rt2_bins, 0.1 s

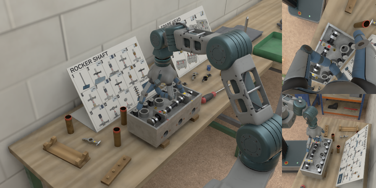R 439 -357 185, 0 1 -100, 86 -51 0, 2, tips 0 -7 126, 102 0 153, 0 14 128, -102 0 154. Base. Camera 34 570 908, 39 -72 -57, -89 -46 -1

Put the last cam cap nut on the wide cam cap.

0 119 109 126 127 127 120 255 128 128 128 128 128 128 128 128 128 128 128 128 128 128 128
